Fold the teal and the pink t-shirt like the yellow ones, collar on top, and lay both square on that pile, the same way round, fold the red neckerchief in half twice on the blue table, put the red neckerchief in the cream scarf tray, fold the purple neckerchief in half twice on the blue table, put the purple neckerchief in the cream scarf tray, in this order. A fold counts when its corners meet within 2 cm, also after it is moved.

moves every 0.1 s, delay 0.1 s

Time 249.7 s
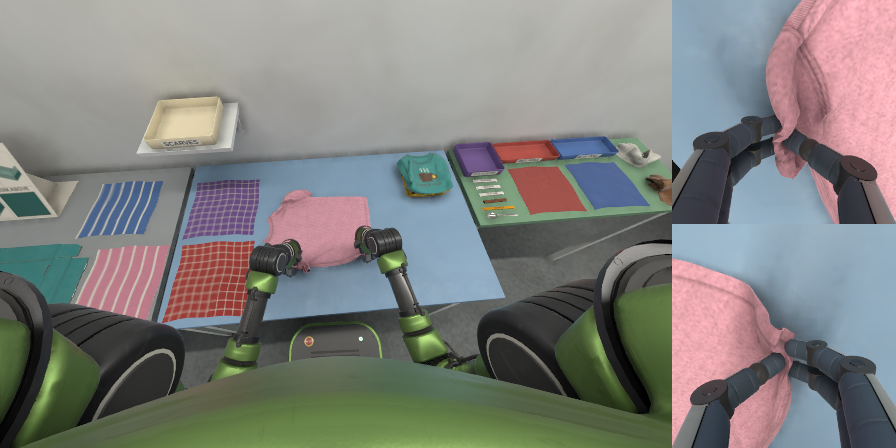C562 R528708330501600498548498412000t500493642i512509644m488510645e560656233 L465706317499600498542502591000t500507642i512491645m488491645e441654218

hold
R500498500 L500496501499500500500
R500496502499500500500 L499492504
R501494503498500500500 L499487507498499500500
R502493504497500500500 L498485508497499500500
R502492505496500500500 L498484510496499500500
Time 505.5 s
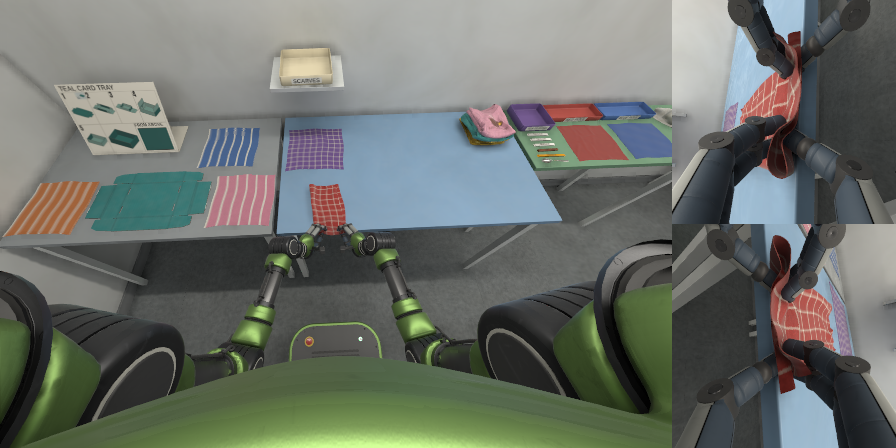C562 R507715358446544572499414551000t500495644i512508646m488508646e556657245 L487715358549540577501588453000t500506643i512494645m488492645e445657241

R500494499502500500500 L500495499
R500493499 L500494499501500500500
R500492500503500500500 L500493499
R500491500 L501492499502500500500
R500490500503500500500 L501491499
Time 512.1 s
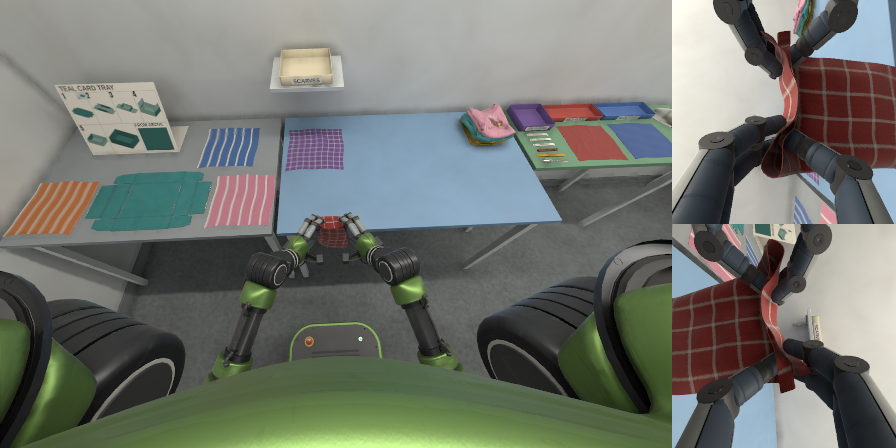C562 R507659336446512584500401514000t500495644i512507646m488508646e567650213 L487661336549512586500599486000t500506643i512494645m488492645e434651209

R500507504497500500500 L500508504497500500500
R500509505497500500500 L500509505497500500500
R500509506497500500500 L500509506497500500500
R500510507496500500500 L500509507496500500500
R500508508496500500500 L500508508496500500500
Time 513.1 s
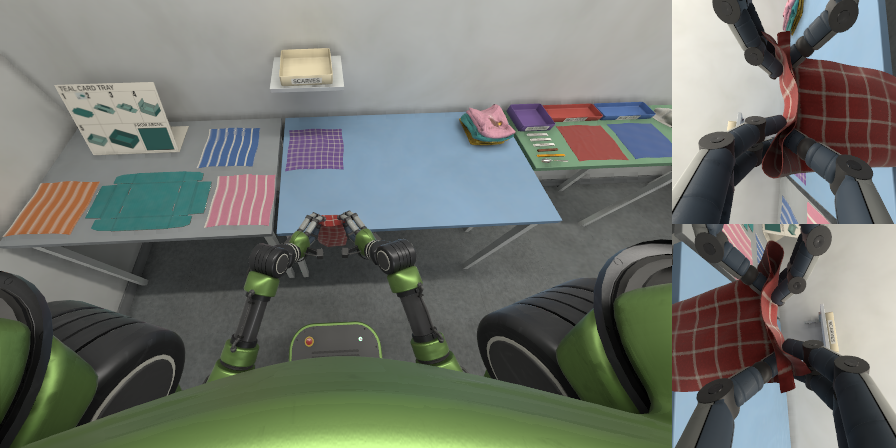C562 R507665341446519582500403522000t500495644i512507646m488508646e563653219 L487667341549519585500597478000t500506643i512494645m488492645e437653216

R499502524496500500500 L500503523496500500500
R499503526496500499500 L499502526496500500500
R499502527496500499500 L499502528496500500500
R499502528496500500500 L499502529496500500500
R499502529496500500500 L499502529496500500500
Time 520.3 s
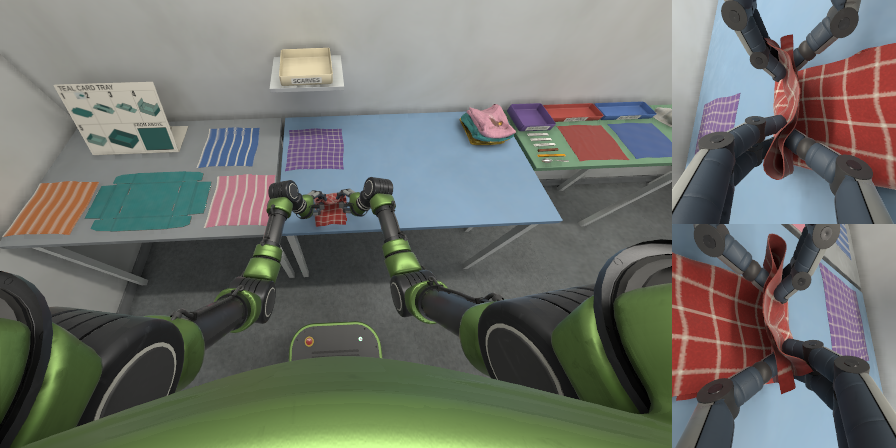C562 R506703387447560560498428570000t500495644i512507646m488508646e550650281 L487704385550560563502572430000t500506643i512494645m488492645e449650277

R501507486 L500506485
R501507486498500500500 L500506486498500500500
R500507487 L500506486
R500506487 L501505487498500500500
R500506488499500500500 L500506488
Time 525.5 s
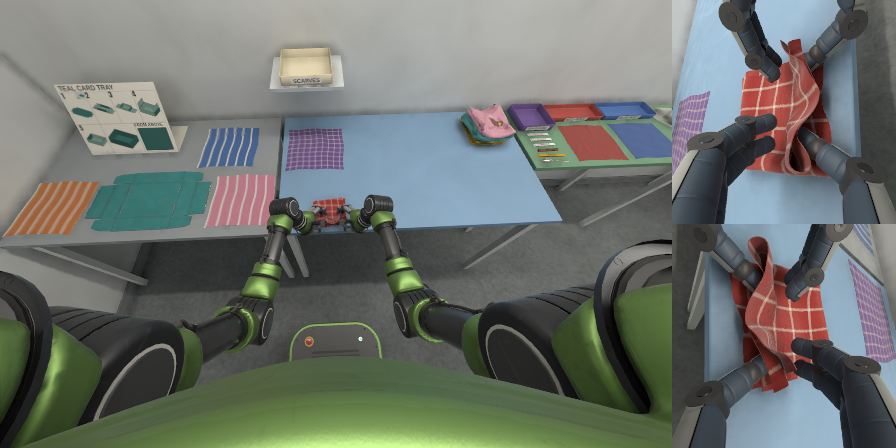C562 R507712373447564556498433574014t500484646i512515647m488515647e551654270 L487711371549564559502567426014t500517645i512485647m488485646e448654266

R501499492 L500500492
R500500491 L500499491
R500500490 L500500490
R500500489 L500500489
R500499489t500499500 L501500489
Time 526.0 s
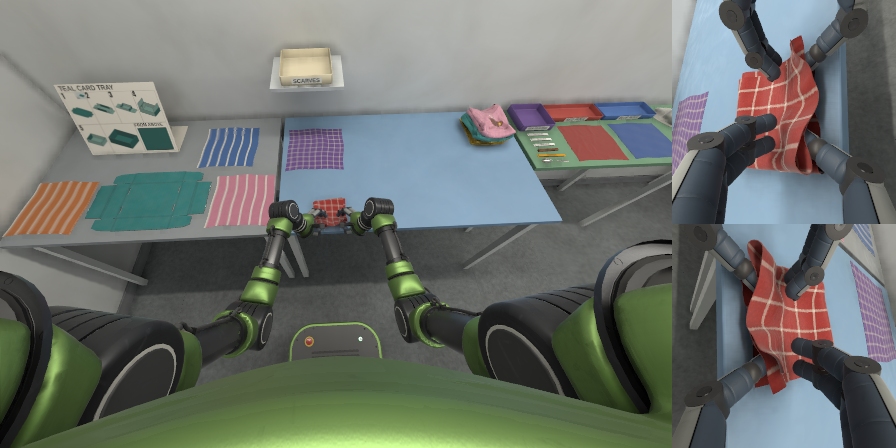C562 R507712370447564556498433574014t500484646i512515647m488515647e552654268 L487711368549564559502567426014t500517645i512485647m488485646e448654263

R500499489 L501499489
R500499489i500501500m500501500 L501499489t500501500i500499500m500499500
R500499488 L500499488
R500498488t500499500m500502500 L500498488499500500500i500498500m500498500
R500498488i500501500 L500498488
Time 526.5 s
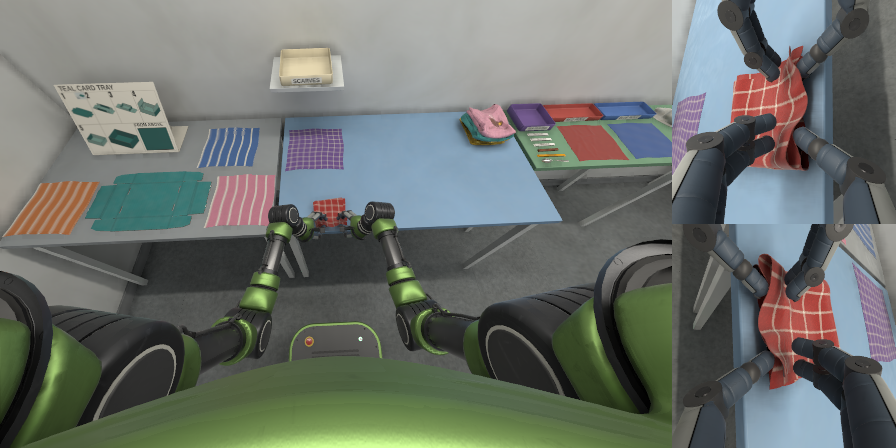C562 R507712366447564556498433574016t500483646i512516647m488516647e552655264 L487711364549564559502567426016t500517645i512484647m488484646e447655259

R500498488t500498500i500502500m500502500 L500497488t500502500i500498500m500498500
R501498489 L501498488501500500500
R501497489501499500500t500497500i500503500m500503500 L501497489t500503500i500497500m500497500
R500495489502499500500m500502500 L501495490503500500500i500498500m500498500
R500494489502500500500t500497500i500503500m500503500 L500494490t500503500i500497500m500497500
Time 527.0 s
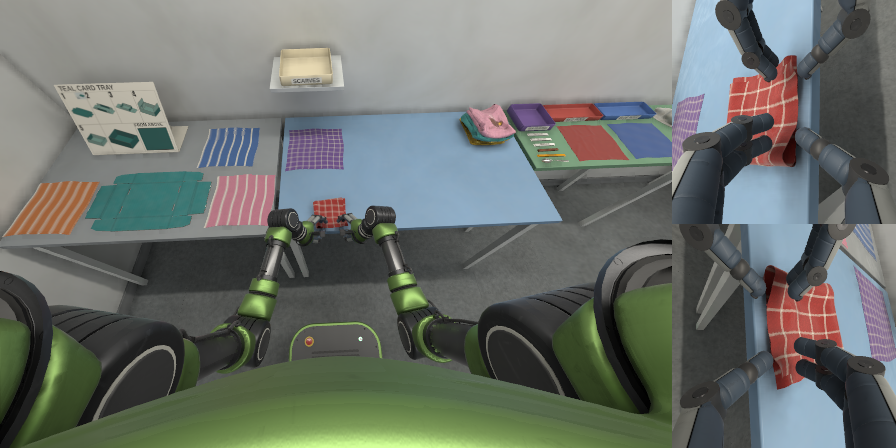C562 R507711362447564556498433574021t500480646i512518647m488518647e553656259 L488710360549564559502567426021t500520645i512482647m488482646e447656255

R500492491503500500500 L500492491503500500500t500502500
R500491492503500500500t500498500i500503500m500503500 L500491491503500500500t500502500i500497500m500497500
R501490492503500500500t500498500m500502500 L500490492503500500500i500498500
R500490493503500500500 L500491493503500500500t500501500
L500493495
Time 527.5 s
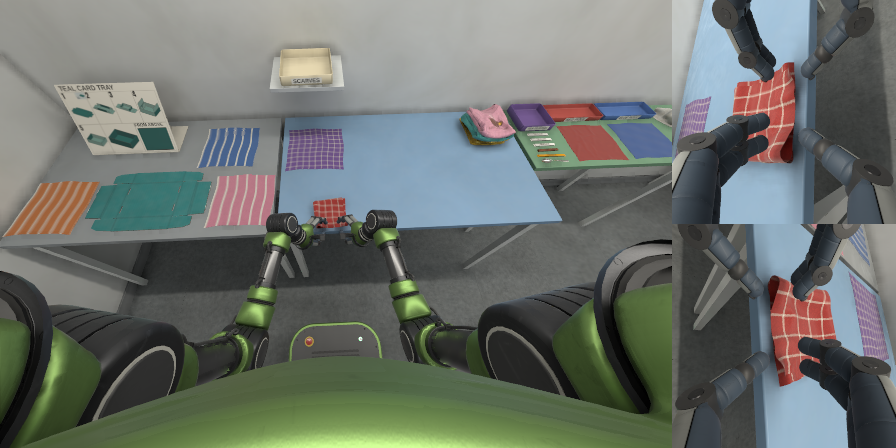C562 R507708359447562558498430571028t500477646i512522647m488522647e554656255 L488707357549562561502570428027t500523645i512478647m488478646e446656250

R500496496 L500496496
hold
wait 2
R500500499t500499500i500501500m500501500 L500500500t500502500i500498500m500499500
R501501499t500498500i500502500m500502500 L500501501t500504500i500497500m500497500
L500502501499500500500i500497500
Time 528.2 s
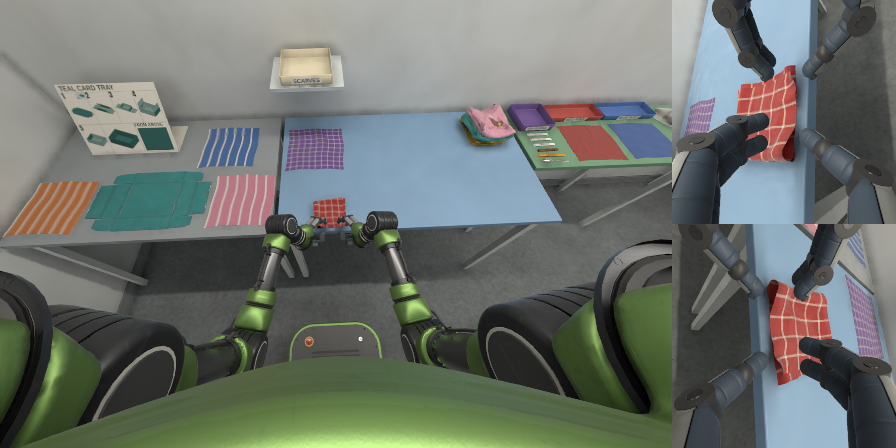C562 R507707358447561559498429571029t500477646i512522647m488522647e554656253 L488706356549561562502571429028t500523646i512478647m488478647e446656248

R501502498t500497500i500503500m500503500 L500502502t500503500i500496500m500496500
R501502498 L500502502498500500500t500503500m500496500
R501503498t500497500i500503500m500503500 L499503502t500503500i500496500m500496500
R501503498 L499504502498500500500t500504500i500496500m500496500
R500503498t500497500i500503500m500503500 L499504502i500496500m500497500
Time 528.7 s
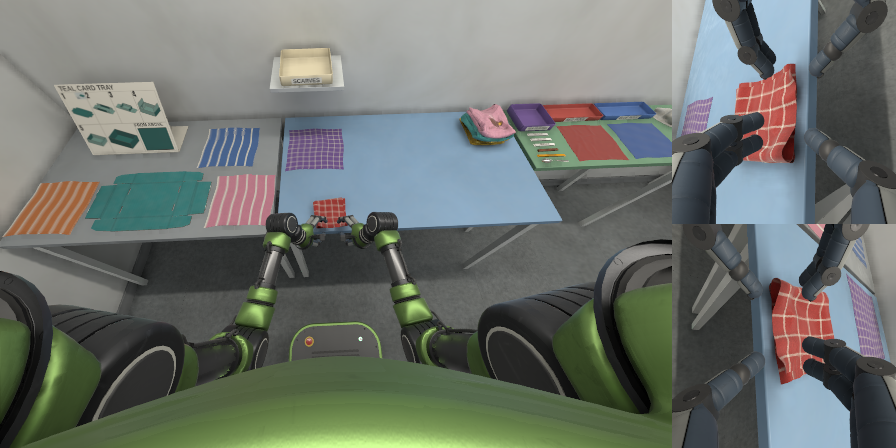C562 R507708357447561559498429571036t500473646i512526647m488525647e554656252 L488707357549562561502570428038t500528646i512473647m488473647e446656250

R500504498i500503500m500503500 L500504503498500500500t500505500i500495500m500495500
R500504498t500497500i500503500m500503500 L500505503
R501505498t500497500i500503500m500503500 L500506503498500500500t500506500i500494500m500494500
R501505498t500497500i500503500m500503500 L500507503498500500500t500503500i500497500m500497500
R501506499t500496500i500504500m500504500 L500506503498500500500t500507500i500493500m500493500
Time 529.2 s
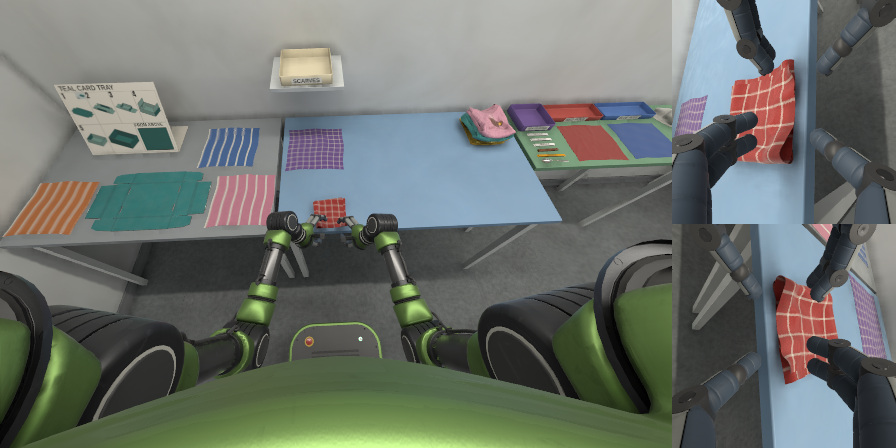C562 R507710357447561559498429570043t500469646i512530647m488529647e554656252 L487709358549563560502568427050t500534646i512467647m488467647e446656253

R501506499 L500507503498500500500t500504500i500496500m500496500
R500507499t500496500i500504500m500504500 L500507503498500500500t500507500i500493500m500493500
R500507499 L500508503498500500500t500503500i500497500m500496500
R500508500t500497500i500504500m500504500 L500509503498500500500t500506500i500494500m500494500
R500509500t500497500m500504500 L500510503498500500500t500504500i500496500m500496500
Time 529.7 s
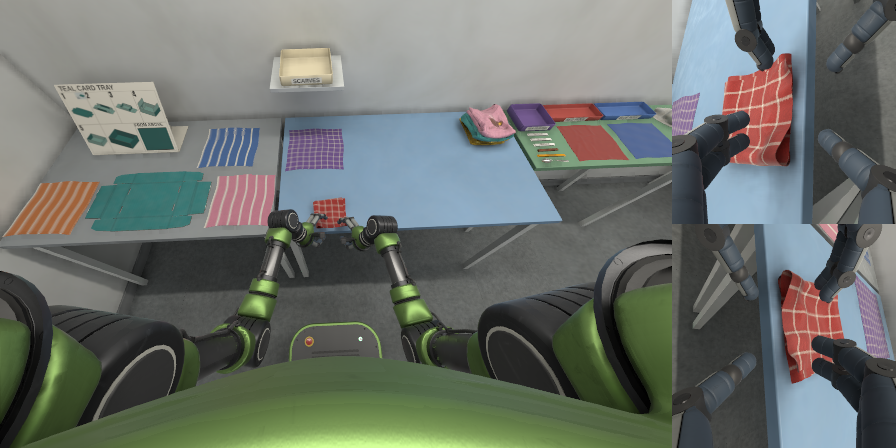C562 R508712357447561559498429571053t500464646i512534647m488534647e554656252 L487712360549565558502566425065t500542646i512460647m488460647e447656256

R500509501t500497500i500504500 L500511503498500500500t500505500i500494500m500495500
R500509501t500497500m500503500 L500511503t500504500m500496500
R500509501t500497500i500503500m500503500 L500511502498500500500t500504500i500495500m500495500
R500509500t500497500i500503500m500503500 L500510502t500504500m500496500
R500509500 L500509501i500497500m500497500
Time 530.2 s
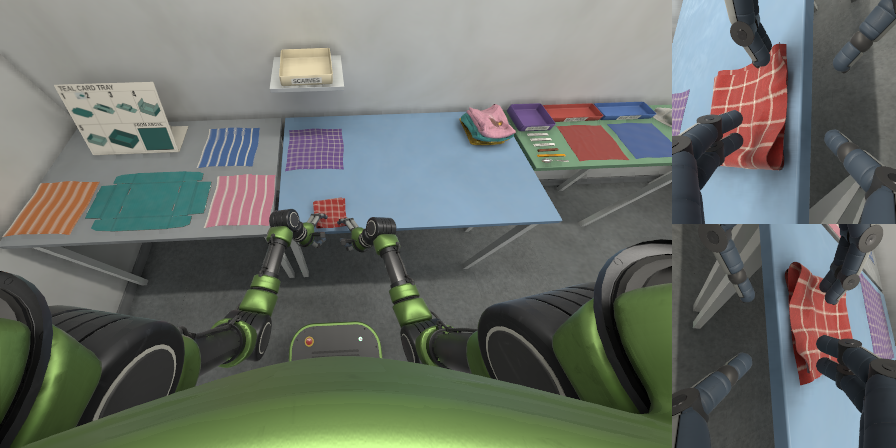C562 R508716357447561559498429571061t500461646i512538647m488538647e554656253 L487717361550566556502564423077t500548646i512453647m488453647e447655259

R500509499 L501508500t500502500m500498500
R500508499m500501500 L501508499
R500507499 L501507499
R500506499 L500506500
R500506499 L500505500
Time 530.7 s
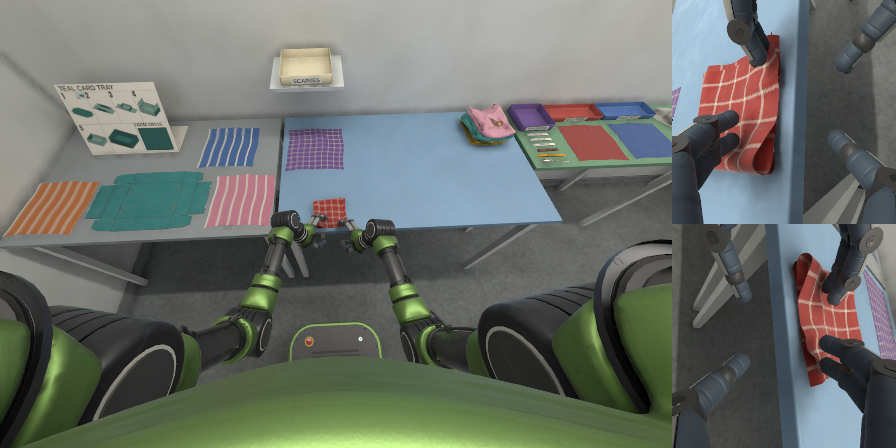C562 R508720357447561559498429571065t500459646i512540647m488540647e554656254 L488720361549567556502563422083t500551646i512451647m488451647e447655260

R500505499 L500505500
R500504499 L500504499
R500504499 L500504499
R500503500 L500503499
hold
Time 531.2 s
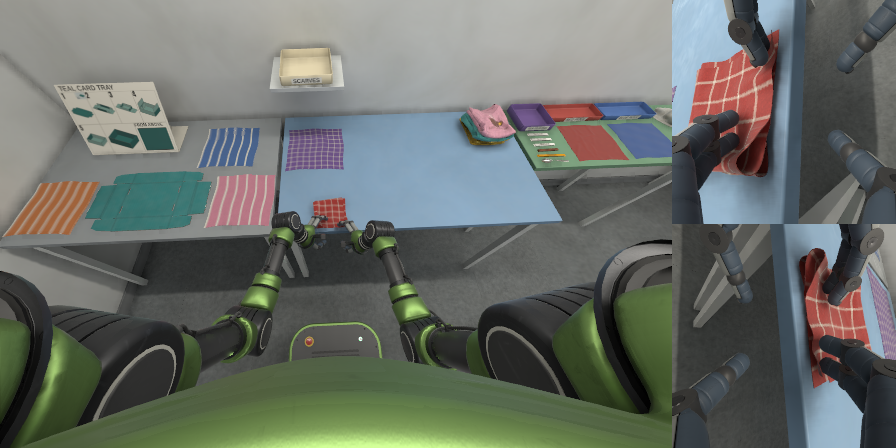C562 R508722357447561559498429571065t500459646i512540647m488540647e554656254 L488722362550567556502563422083t500551646i512451647m488450647e448655261

R500501500
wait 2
R500500500
R500500501 L500500499
Lm500502500
R500500502
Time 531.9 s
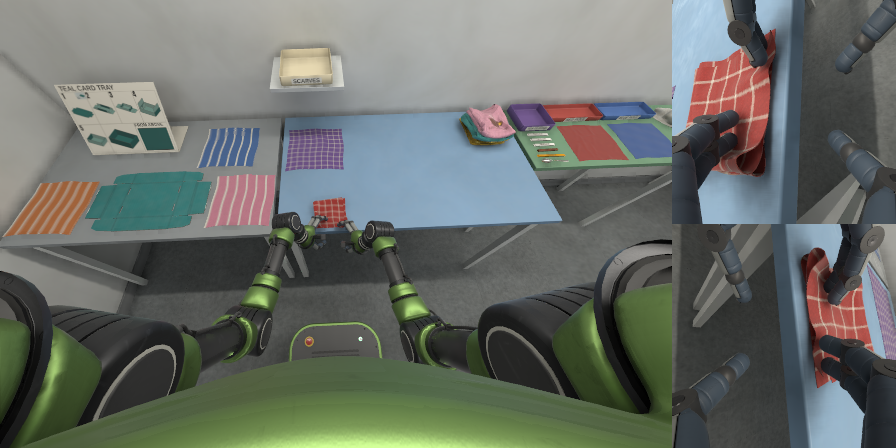C562 R508722358447561559498429570066t500459646i512540647m488542647e554656255 L488723362549567556502563423084t500551646i512451647m488449646e448655261

R500500502
R500500503m500498500
R500500503 Lm500503501
R500500503
R500499503m500497499
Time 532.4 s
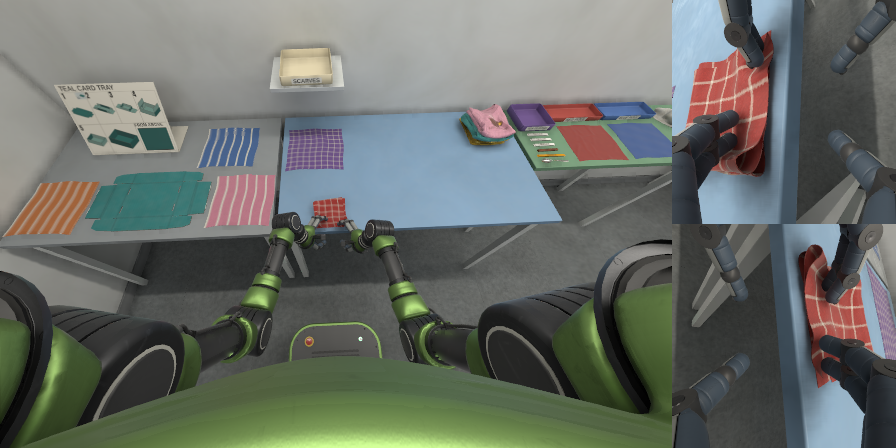C562 R508722359447561559498429570066t500459646i512540647m488542647e554656256 L488723362549567556502563423084t500551646i512451647m488449647e448655261

R500499503 Lm500504500
R500500503
R500500503
R500500503
Lm500504500
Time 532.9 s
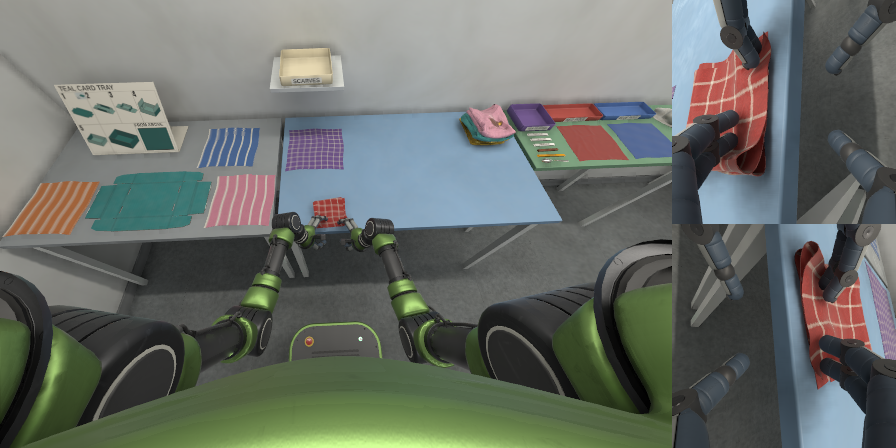C562 R508722360447561559498429570065t500459646i512540647m488541646e553656257 L488723362549567556502563423083t500551646i512451647m488449646e448655261

Rm500498501
hold
R499500500
Rm500498501
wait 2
Lm500505501
hold
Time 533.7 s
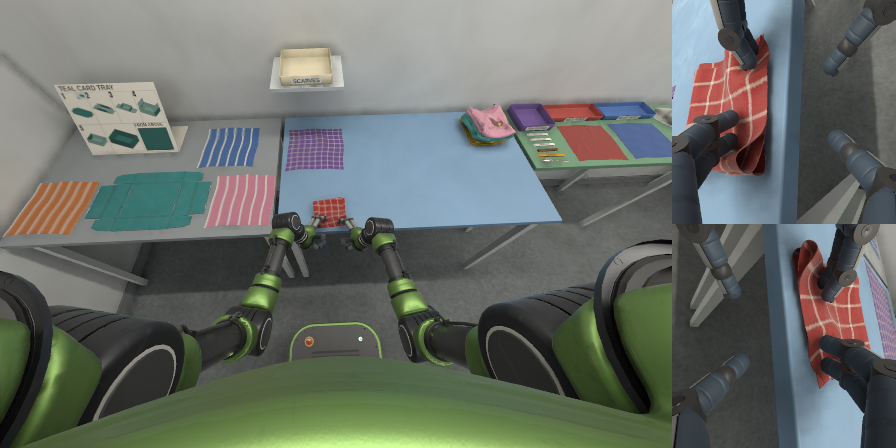C562 R508722361447561559498429570065t500459646i512540647m488542647e553656258 L488723362549567556502563423083t500551646i512451647m488449647e448655261

R500499500m500497500
R500498500
R500497500 Lm500505500
R500496500
R500495499m500498499
R500495499t500498500i500502500m500500499 Lm500505500
R500494499m500502500
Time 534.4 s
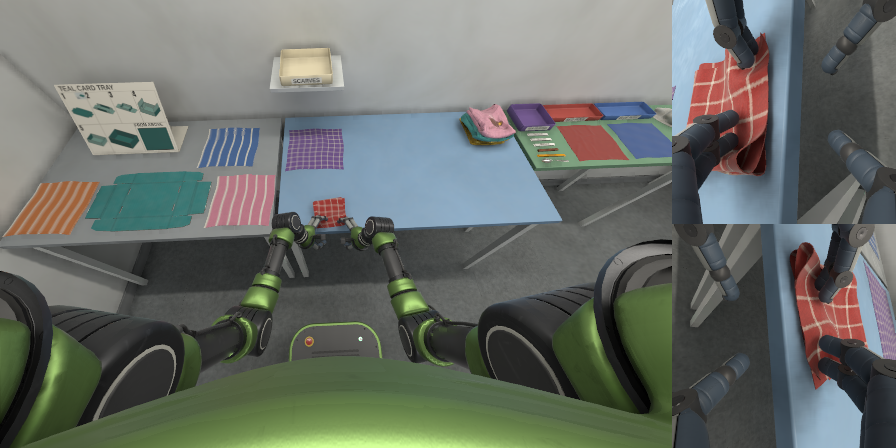C562 R508721361447561559498429571064t500459646i512540647m488539647e553656258 L488723362549567556502563423083t500551646i512451647m488450647e448655261

R500494500499500500500t500496500i500504500m500505500
R500493500497500500500
R500492500t500496500i500504500m500505500
R500492501496500500500
R500492501496500500500t500497500i500503500m500503500
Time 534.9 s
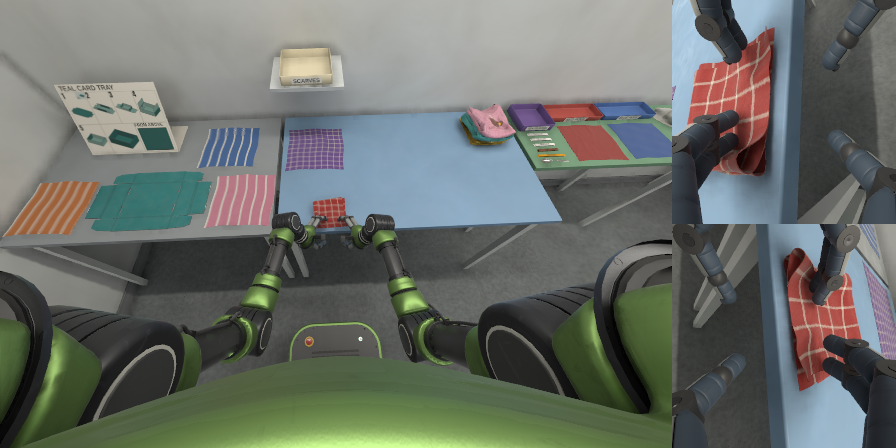C562 R508719361447562558498431572073t500454646i512545647m488544647e553656258 L488723362549567556502563423083t500551646i512451647m488450646e448655261

R500492502496500500500m500502500
R500493501
R500495500498500500500
hold
Lm500506501
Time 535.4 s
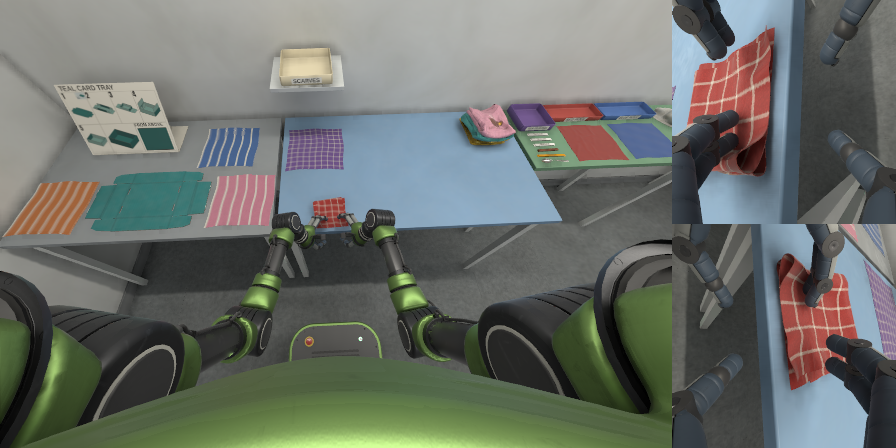C562 R508717361447565555498434575078t500452646i512547647m488546647e553656260 L488723362549567556502563423083t500551646i512451647m488450646e448655261

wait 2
L500499499
Rm500499500 L500498499
R499499499m500501500 L500497499
R499498499m500501500 L500496499m500505500
Rm500501500 L500495499
R500497499m500499500 L500494499m500503500
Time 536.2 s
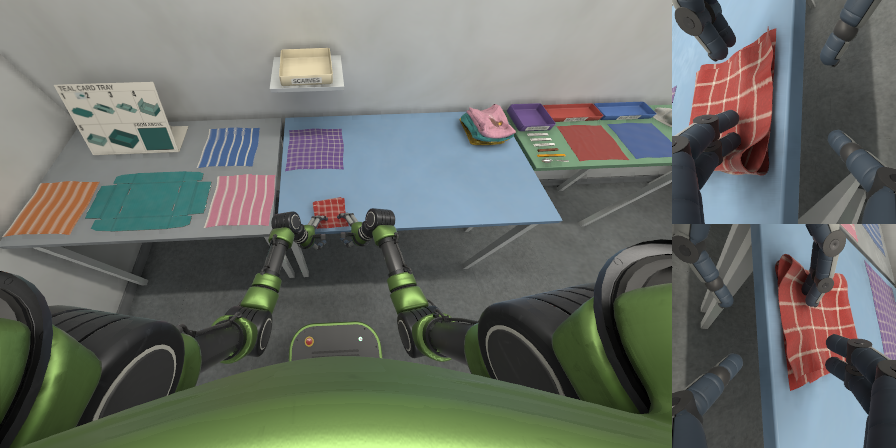C562 R508716361447565555498434575078t500452646i512547647m488547647e553656260 L488722362549567556502563423082t500551646i512451647m488452647e448655260

Rt500504500i500497500m500496500 L500493499m500501500
R500497500t500502500i500498500m500498500 L500492500m500501500
R500496500t500505500i500496500m500496500 L500490500t500496500i500502500m500503500
R500495500499500500500t500502500i500498500m500499500 L500489500t500497500m500499500
R501493499t500505500i500496500m500495500 L500488499499500499500t500497500m500502500
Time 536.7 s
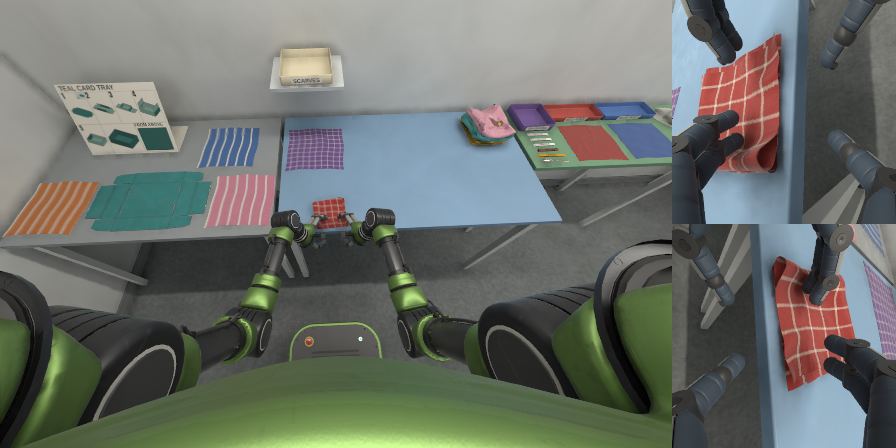C562 R508716362447565555498434575073t500454646i512545647m488544647e553656260 L488720362549567556502563422080t500550646i512451647m488455647e447655260

R501491499498500500500t500502500i500498500m500498500 L500486499t500491499i500508499m500508499
R501490500497500500500t500506499i500496500m500495500 L500485499498500500500t500497500i500504500m500501500
R501489500497500500500t500501500i500498500m500498500 L501483499498500500500t500495500i500504500m500504500
R501488501496500500500t500505499i500496499m500496499 L501483499498500500500t500499500i500503500m500499500
R502488500496500500500t500501500i500498500m500499500 L501483499498500500500t500496500i500504500m500502500
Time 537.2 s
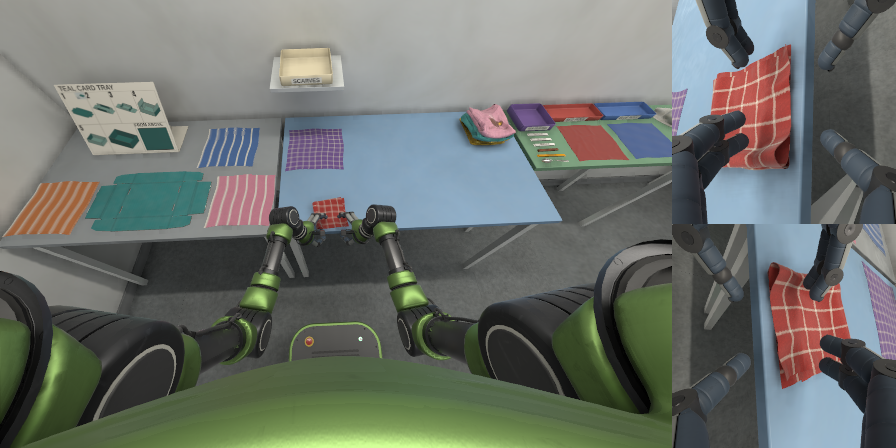C562 R508713362447566553498437577063t500460645i512541647m488540647e553656261 L488715361550568554502562421068t500543645i512457647m488459647e447655260

R502488501496500500500t500504500i500498500m500497500 L501484499498500500500i500503500m500503500
R502489501497500500500t500501500i500497500 L501485500498500500500t500491499i500506499m500507499
R502489502497500500500t500505500i500496500m500496500 L501486501498501500500t500499500i500501500m500501500
R502490504497500500500t500503500i500497500 L501487503497500500500t500493499i500506499m500505499
R502490508497500500500t500504500i500497500m500497500 L500488507t500498500i500503500m500503500
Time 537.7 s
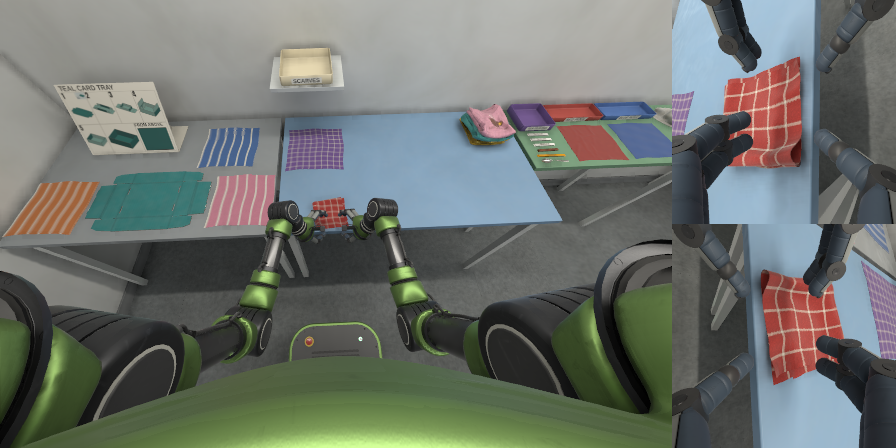C562 R509708362447569550498440580057t500463645i512537647m488537646e552655263 L488709361550569553502560420056t500536645i512462646m488464646e448655261

R502491513497500500500t500510498i500493499m500492499 L500489512497500500500t500496500m500503500
R502491518t500501500i500499500m500499500 L500489517t500491499i500507500m500508500
R502492522498500500500t500506499i500495499m500495499 L501490521498500500500t500496501i500504501m500505501
R502492524498500500500t500500501i500498501m500498501 L501491523498500500500i500504500m500504500
R502493525498500500500t500503500i500498500m500498500 L501493524498500500500t500499501i500504500m500503500
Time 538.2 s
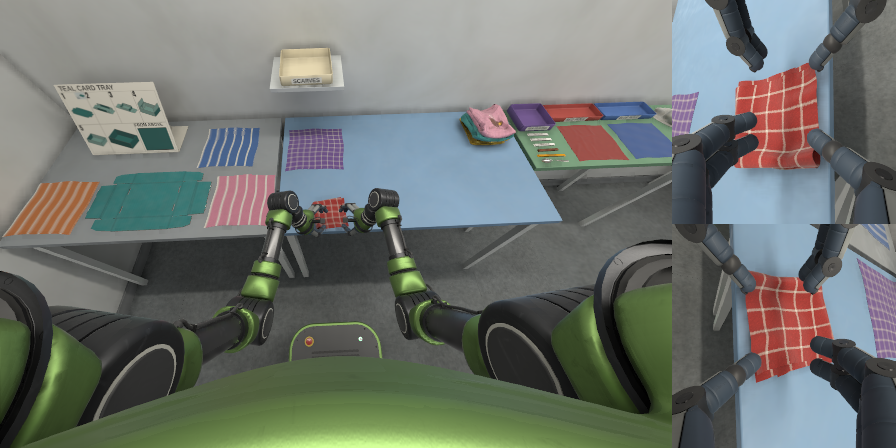C562 R509705367447571547498443582045t500470645i512532646m488531646e552654270 L488705366550571550502557418043t500529645i512468646m488470646e448653267

R502495524498500500500t500508498i500493499m500493499 L500495523498500500500t500499500i500501500m500501500
R502497523498500500500t500502500i500495500m500496500 L500497522498500500500t500493498i500504499m500505499
R501499523i500499500m500500501 L500499521498500500500t500498500i500503500m500503500
R501500523498500500500t500503500i500497500m500497500 L500500520498500500500t500497500
R501502522t500500501i500498500m500498500 L500502520t500492498i500507499m500506499
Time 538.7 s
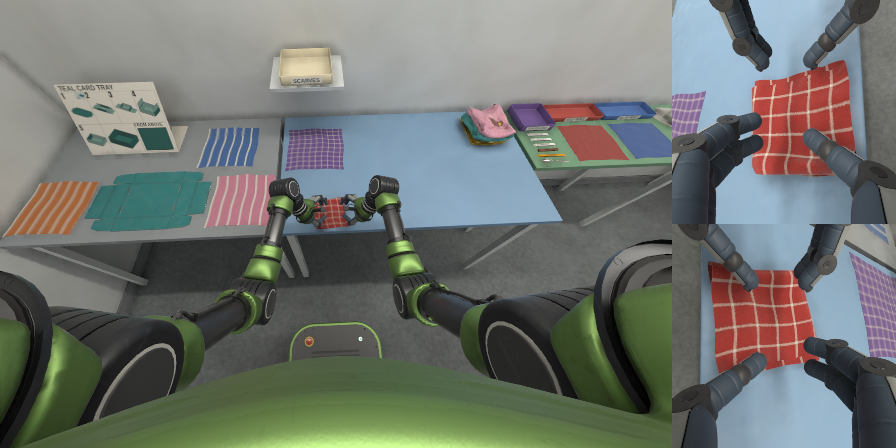C562 R510704377447572545498446584035t500475644i512526646m488526646e551650280 L488703375550572548502554416035t500526645i512472646m488474646e449650277

R501503522498500500500t500503499i500496499m500496499 L499503519498500500500t500500501i500501500m500500501
R501503521t500499501i500498500m500498500 L499504518t500495499i500503500m500504499
R501503520499500499500t500504500i500498500m500497500 L499504517t500502501i500501501m500500501
R501503517499500499500t500499501i500499501m500499501 L500504516499500500500t500498499i500502500m500503499
R500503515t500505499i500497500m500496500 L500504514t500502501i500501501m500499501
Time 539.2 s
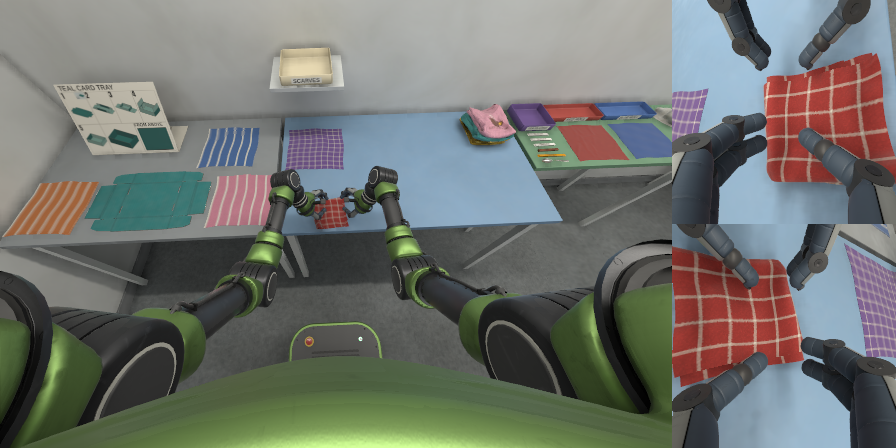C562 R510705385447573543498448585030t500476645i512524646m488523646e550646291 L488705383550573546502552415028t500522645i512476646m488478646e450646286

R500503513t500498500i500500501m500500501 L500504512m500499500
R500504511m500501500 L499504510
R500504510t500497501 L499504509
R500504509m500501500 L499504508
R500503508 L500504507
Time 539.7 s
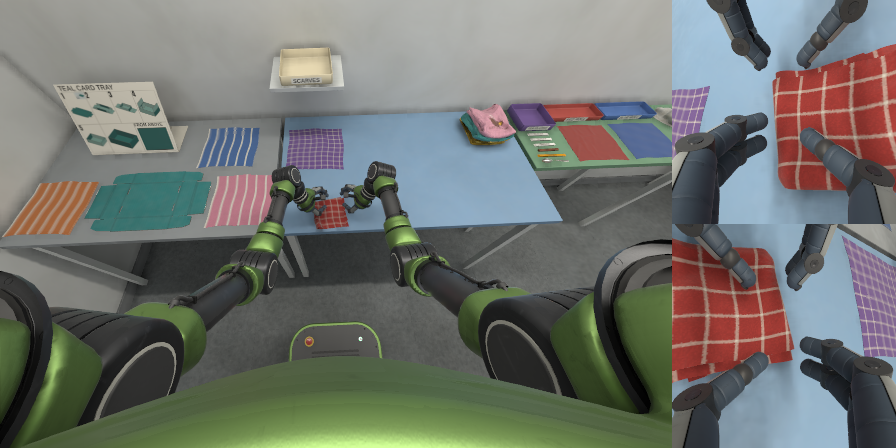C562 R510707391447574543497448586030t500476645i512523647m488523647e549642297 L488707388550574546502552414030t500524646i512477647m488477646e450642292

R500503506 L500504506
R500503506 L500504505
R500503505 L500504504
hold
hold
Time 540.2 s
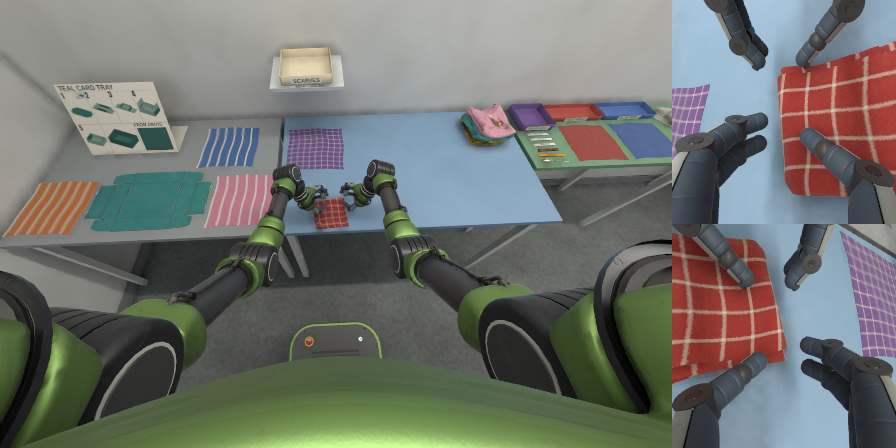C562 R510709394447574543497448586031t500476646i512523647m488523647e549639301 L488708391550574546502552414030t500524646i512477647m488477646e451640296

hold
L500499499
R500499499
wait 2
R500500500 L500500500
R499501500 L500501501
R498502501 L500501502
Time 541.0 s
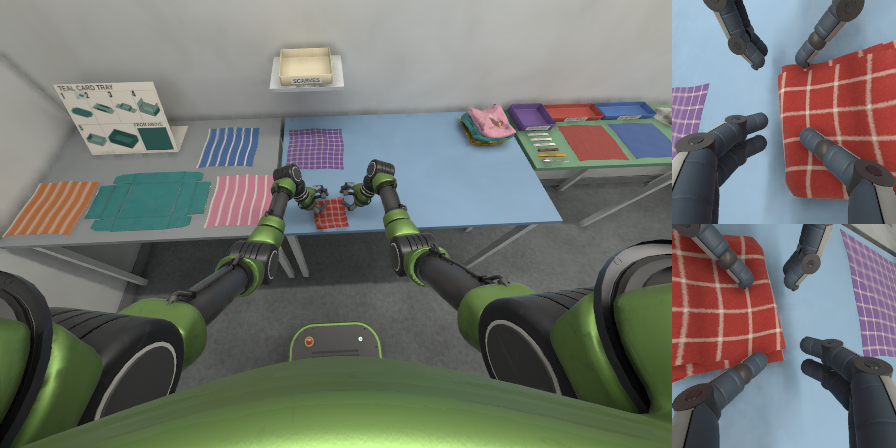C562 R510709395448574543497448586031t500476646i512523647m488523647e549639302 L488709391550574546502552414030t500524646i512477647m488477646e451639297

R498502501 L500501502
R498502502 L500501502
R498503501 L499502502
R499503502 L499502502
R499502502 L499502503
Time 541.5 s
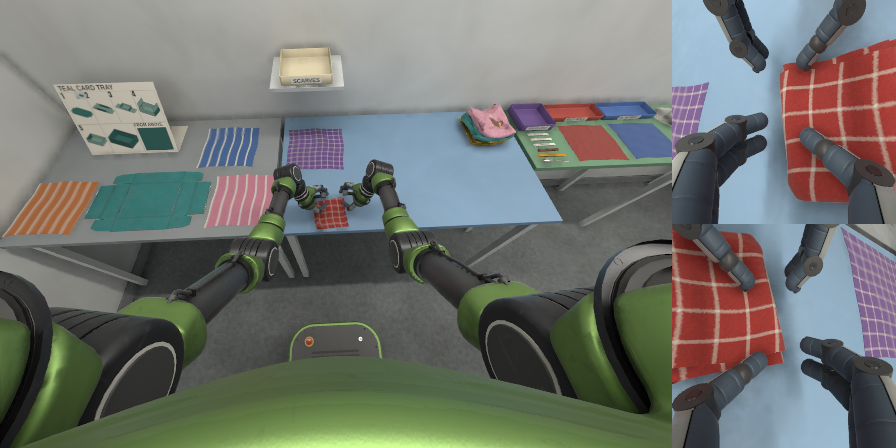C562 R510710395447574543497448586031t500476646i512523647m488523647e549638303 L488710392550574546502552414030t500524646i512477647m488477646e451638298

R499501503 L500502503
R499501502 L500501503
R499502502 L500501503
R500502502 L500501502
R500501503 L500501502
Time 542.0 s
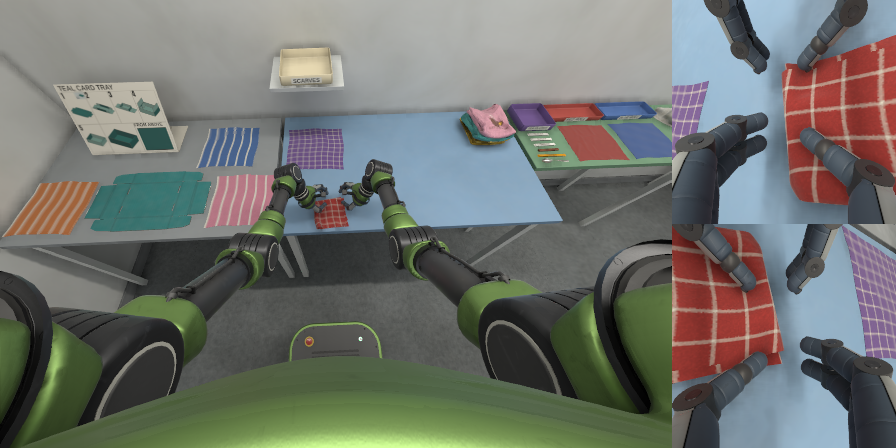C562 R509712397447574543497448586031t500476646i512523647m488523647e548636305 L488711394550574546502552414030t500524646i512477647m488477646e451636301

R500500503 L500500502
R500499503 L500499503
R500499502 L500499503
R500499502 L500499503
R500499503 L499499503
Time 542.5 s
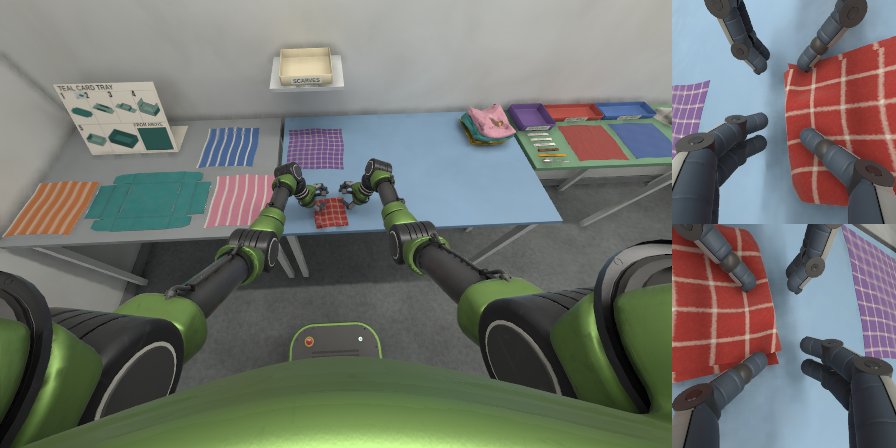C562 R509712398447574543497448586031t500476646i512523647m488523647e548634307 L488712395550574545502552414030t500524646i512477647m488477646e451634303

R500499503 L499499503
R500499503 L499499502
L500499501
hold
hold
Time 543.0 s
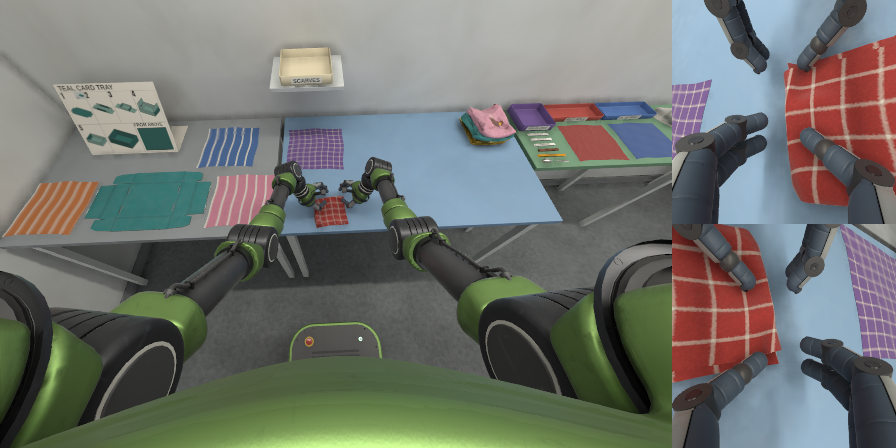C562 R509712400447574543497448586030t500476646i512523647m488523647e548632310 L488712397550574546502552414030t500524646i512477647m488477646e451632305

hold
hold
hold
hold
L500498498
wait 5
R500499499 L500499499
R500499500 L499499500
R500498501
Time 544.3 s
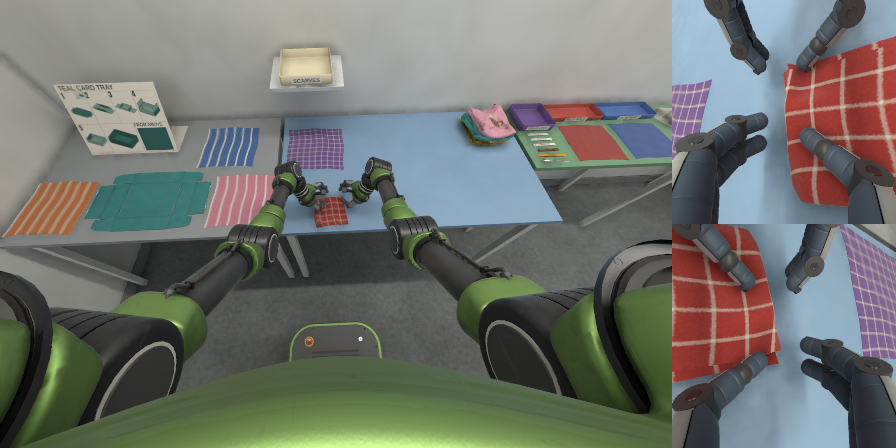C562 R509712400448574543497448586030t500476646i512523647m488523647e548632310 L488712397550574546502552414030t500524646i512477647m488477646e451633305

R500498501 L499498501
R500498501 L500498501
R500499501 L500498502
R500498502 L500498502
R500498502 L500498502
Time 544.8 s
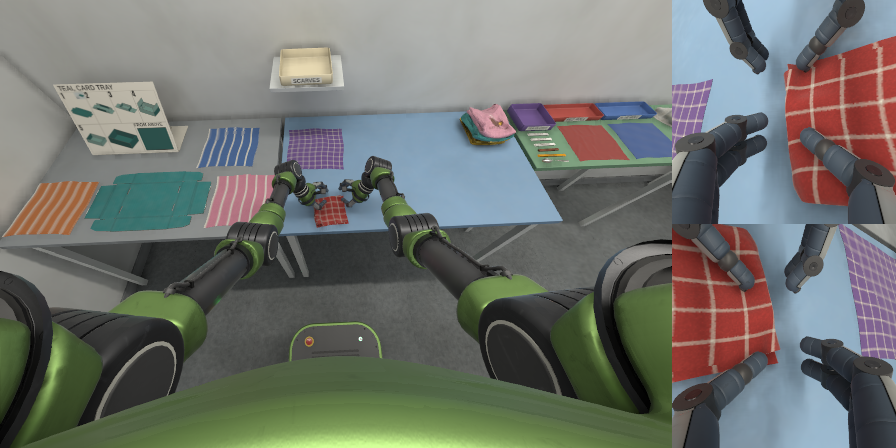C562 R509712401447574543497448586030t500476646i512523647m488523647e548631311 L488711398550574545502552414030t500524646i512477647m488477646e451632306

R500498502 L500498502
R500498501 L500498502
R500498502
R500498501 L500498501
R500498501 L500498501
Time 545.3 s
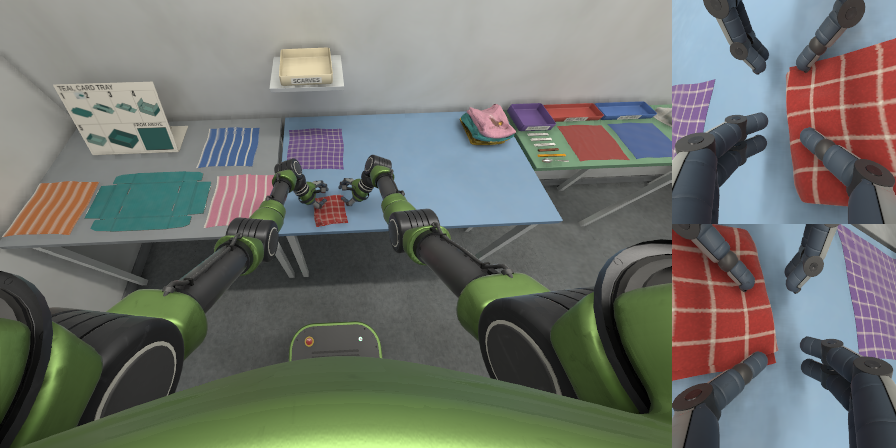C562 R509712402448574543497448585030t500476646i512523647m488523647e547629313 L488711399550574546502552414030t500524646i512477647m488477646e452630308

R500498501
R500498501 L499498501
R500498501
L499499500
hold
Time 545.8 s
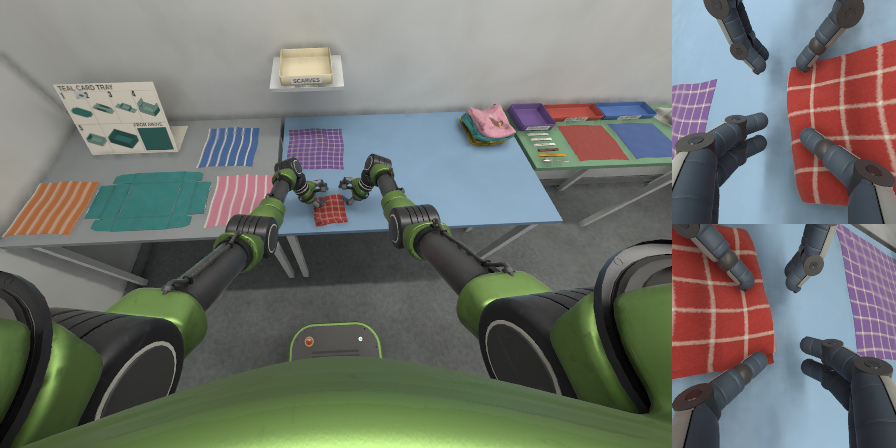C562 R509712403447574543497448586030t500476646i512523647m488523647e547627315 L488711400550574545502552414030t500524646i512477647m488477646e452628309

R500499498
hold
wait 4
R500498497
L500498498
hold
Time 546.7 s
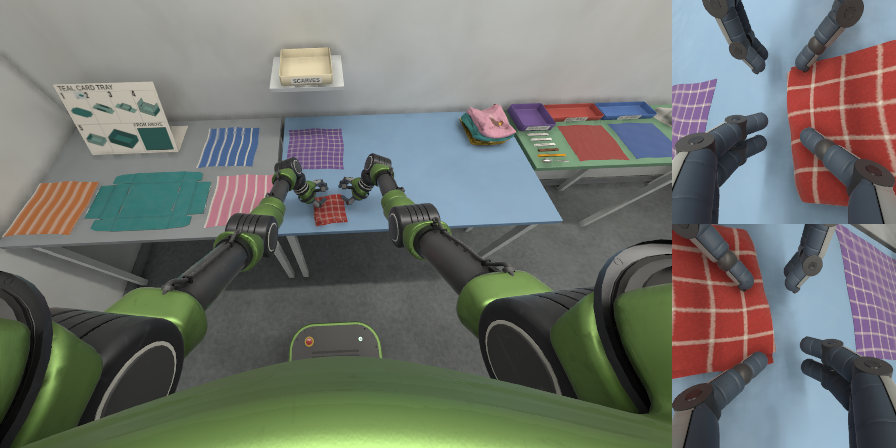C562 R509711403448574543497448586030t500476646i512523647m488523647e547626315 L488711400550574546502552414030t500524646i512477647m488477646e452628310

hold
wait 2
R501498499501500500500
R501498500502500500500
R501498500503500500500
R500498500503500500500
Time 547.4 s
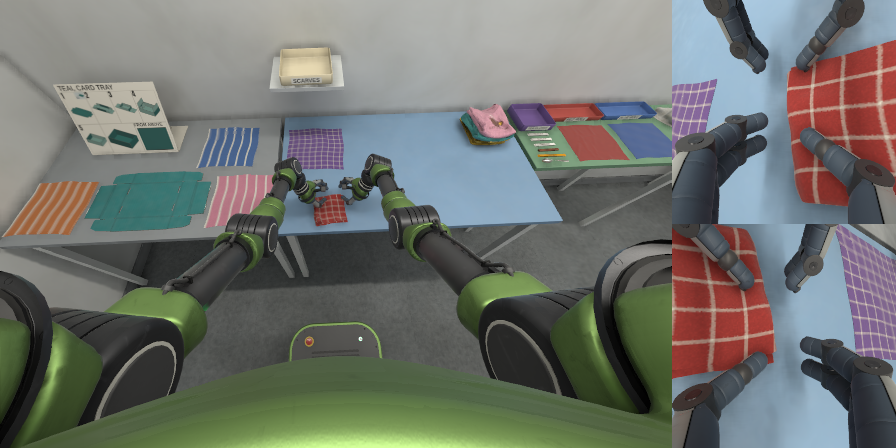C562 R509711403448573543497447585030t500476646i512523647m488523647e547627315 L488711400550574546502552414030t500524646i512477647m488477646e452628309

R500498500503500501500
R500499500503500501500
R500499500503500500500
R500499500503500500500
R500498500503500500500
